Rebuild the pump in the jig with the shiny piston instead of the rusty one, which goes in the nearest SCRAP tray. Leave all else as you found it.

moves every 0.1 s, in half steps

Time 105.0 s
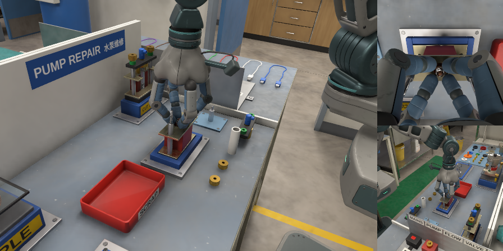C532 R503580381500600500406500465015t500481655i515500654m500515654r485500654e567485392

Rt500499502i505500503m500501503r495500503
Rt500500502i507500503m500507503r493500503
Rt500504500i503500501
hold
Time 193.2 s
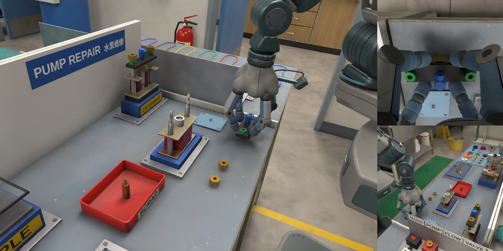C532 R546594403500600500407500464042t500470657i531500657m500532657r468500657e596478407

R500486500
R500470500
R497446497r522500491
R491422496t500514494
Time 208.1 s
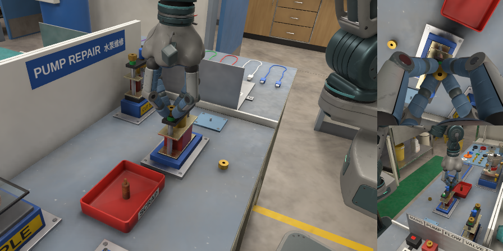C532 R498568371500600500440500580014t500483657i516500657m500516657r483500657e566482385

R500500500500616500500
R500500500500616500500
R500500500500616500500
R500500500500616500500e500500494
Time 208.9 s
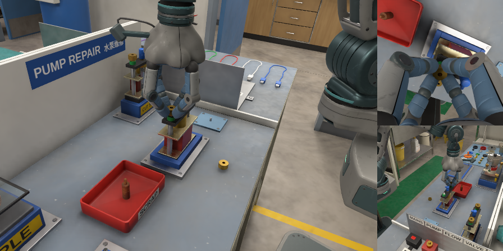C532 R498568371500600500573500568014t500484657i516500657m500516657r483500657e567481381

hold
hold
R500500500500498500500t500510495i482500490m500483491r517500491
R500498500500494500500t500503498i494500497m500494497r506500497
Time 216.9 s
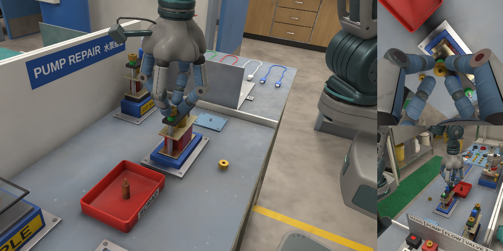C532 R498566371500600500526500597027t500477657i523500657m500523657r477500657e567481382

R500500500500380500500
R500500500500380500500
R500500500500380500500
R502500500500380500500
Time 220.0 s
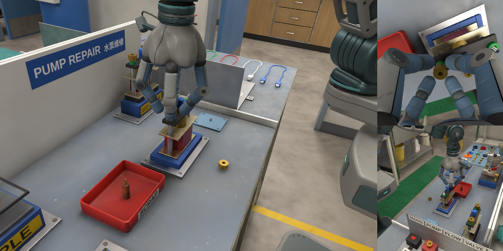C532 R498568371500600500600500497028t500476657i524500657m500524657r477500657e566487390

hold
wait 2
Rt500504500i495500500m500496500r505500500
R502500500500502500500
R502500500500504500500t500504500m500496500r505500500
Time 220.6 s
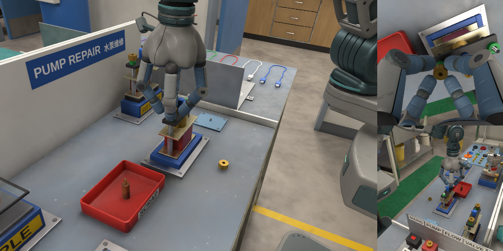C532 R499569371500600500600500496023t500479657i520500657m500521657r480500657e566487390

R500498500500506500500t500504500i495500500m500496500r505500500
R500500500500514500500t500504500i495500500m500496500r505500500
R500500500500528500500t500504500i500500499m500495500r500500499
R500500500500564500500t500502499i494500497m500495498r506500497
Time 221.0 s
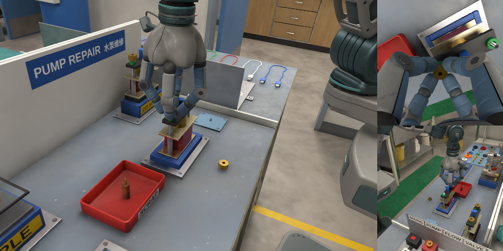C532 R499568371499600500599501485017t500482658i518500658m500518658r482500658e567487390

R500500500500600500500t500508495i485500492m500487492r516500491
R500500500500618500500t500514492i477500487m500479487r523500487
R500500500500622500500t500514492i476500486m500478486r524500486
R500498500500622500500
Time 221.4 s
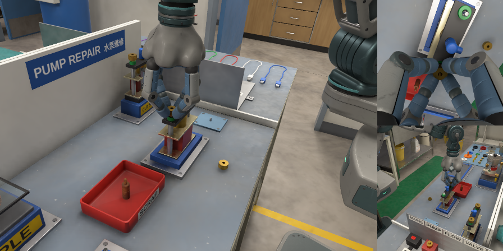C532 R499569371500600500558500419014t500483656i517500657m500516657r484500657e566486389

R500498500500622500500i477500487
R500498500500624500500m500479488e500500502
R500498500500624500500
R502498500500622500500
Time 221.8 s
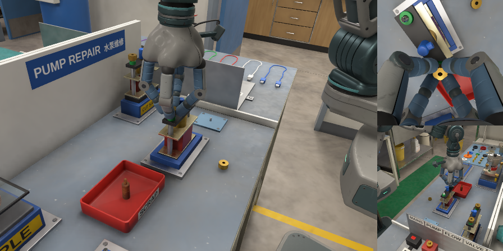C532 R498569371500600500473500404014t500483656i517500657m500516657r484500657e566485389

R500498500500622500500
R500498500500622500500
R500498500500622500500
R500498500500624500500
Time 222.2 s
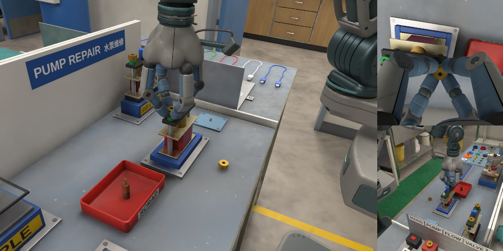C532 R498569371500600500408500461014t500483656i517500657m500516657r484500657e566484388

R500498500500624500500
R500498500500622500500
R500498498500622500500
R500498498500622500500
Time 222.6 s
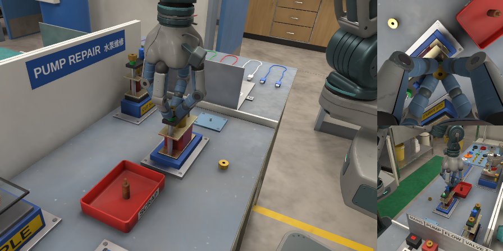C532 R499569371500600500412500548014t500483656i516500657m500516657r484500657e566483386

R500498500500622500500
R500498500500622500500
R502498500500624500500
R500498500502624500500e503498495
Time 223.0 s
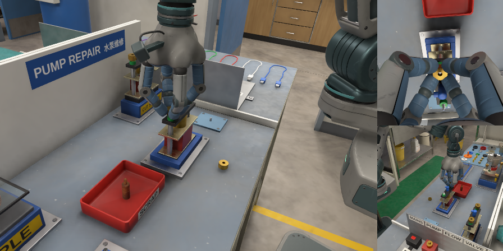C532 R499569371500600500483500599014t500483656i517500657m500516657r484500657e566482384

R500498500502622500500
R500498500500622500500
R500498500500616500500
R502498500500574500500
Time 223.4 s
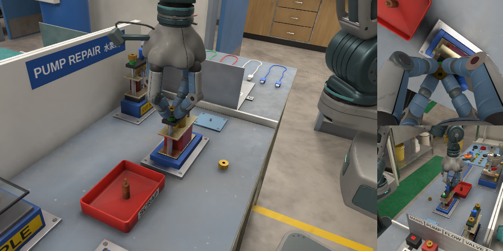C532 R498569371500600500565500576014t500484656i517500657m500516657r484500657e566482382

hold
hold
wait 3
R502496500
hold
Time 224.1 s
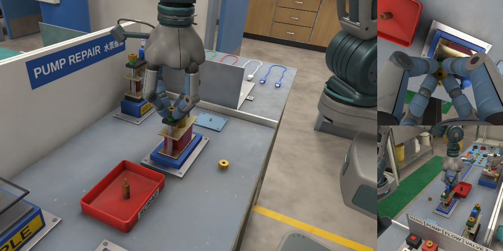C532 R499569371500600500573500568014t500483656i517500657m500516657r484500657e566481382

hold
Rt500510495i482500490m500483491r518500491
R502494500500496500500t500503498i494500497m500494497r506500497
R502488500500486500500t500499500i501500500m500501500r499500500
R500482500500470502500t500497500i503500500m500503500r497500500
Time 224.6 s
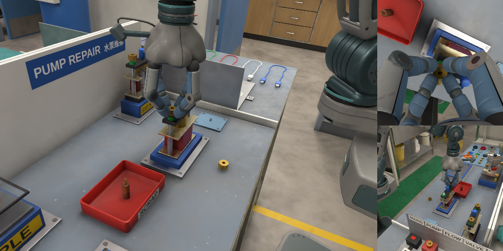C532 R499568371500600500568500573017t500481657i518500657m500518657r482500658e567481382

R500484500500434502500t500497500i503500500m500504500r496500500
R500494500500400500500i504500500r496500500
R500502500500384498500t500498500m500503500r496500500
R500502500500380500500t500498501m500502500
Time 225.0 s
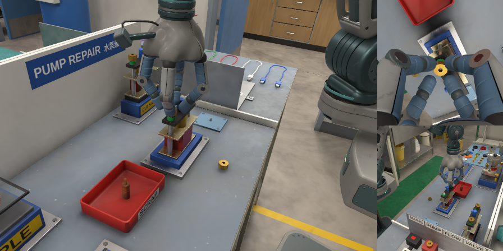C532 R499566371500600500503500600024t500479656i522500657m500522657r478500657e567482383

R500500502500380500500t500498501i502500500m500502500
R500500502500380500500i501500500
R500500500500380500500
R500498500500380500500
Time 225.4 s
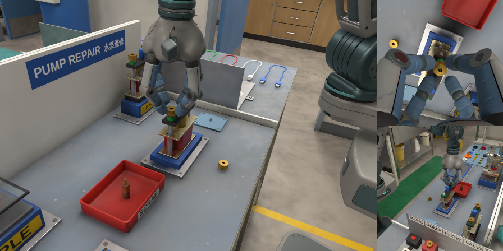C532 R499566371500600500425500566027t500477657i523500657m500523657r477500657e567482385

R502498500500380500500
R502500500500380500500
R500500500500380500500
R500500500500380500500
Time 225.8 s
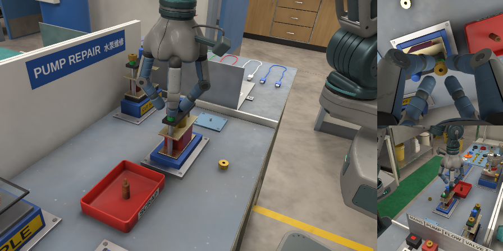C532 R499566371499600500401499484027t500477657i523500657m500523657r477500657e567483387

R500500500500380498500
R500500500500380498500
R500500500500380500500e499510512
R500500500500380500500
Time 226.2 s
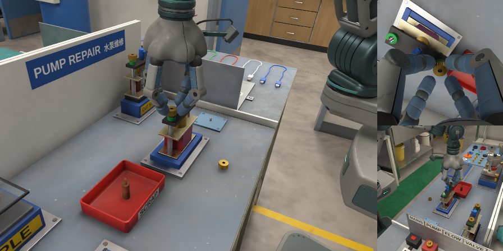C532 R499566371500600500449500414027t500477657i523500657m500523657r477500657e567484388

R500500500500380500500
R500500498500380500500
R500500500500380500500
R501498502500380500500
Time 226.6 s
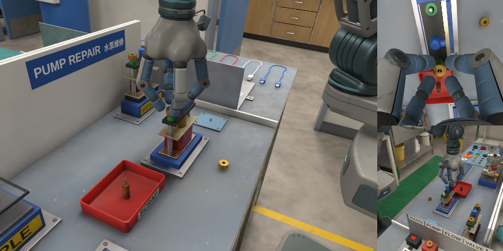C532 R499566371500600500534500406027t500477657i523500657m500523657r477500657e567486390

R500500500500380500500
R500502500500380500500
R500504500500378500500
R500506500500386500500
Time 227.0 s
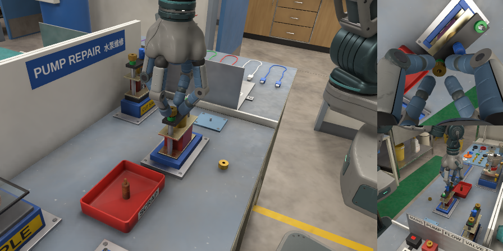C532 R499567371500600500594500466027t500477657i523500657m500523657r477500657e567486390

R500508500500418500500
R500510500500454500500
R500508500500480500500
hold
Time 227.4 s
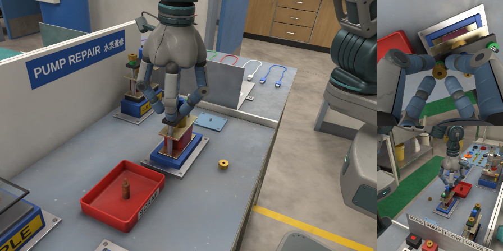C532 R499568371500600500600500497027t500477657i523500657m500523657r477500657e566487390

hold
hold
hold
R500500500
R498502500
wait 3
Rt500505500i495500500m500496500r505500500
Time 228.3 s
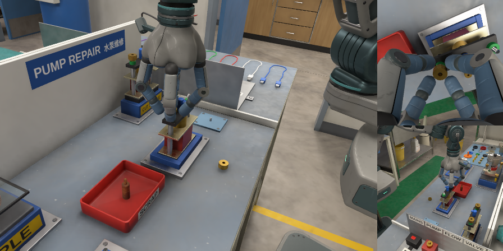C532 R499569371500600500600500497027t500477657i523500657m500523657r477500657e566487390

R500500500498502500500
R500500500498504500500t500505500i495500500m500496500r505500500
R501498502500506500500t500505500i495500500m500496500r505500500
R502498500500514500500t500500499i498500500m500496500r501500500
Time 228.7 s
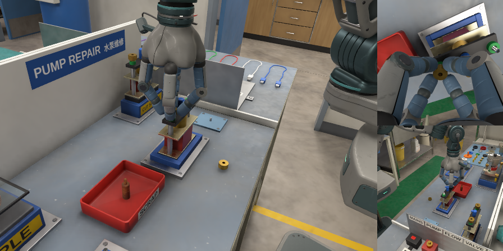C532 R498569371500600500600500494018t500482658i518500658m500519657r481500658e566487390

R502500500500528500500t500504498i495500497m500496498r506500497
R500500500500564500500t500510495i486500492m500487493r515500492
R500500500500600500500t500516492i478500487m500480488r523500487
R500500500500618500500t500516491i478500487m500479487r524500486
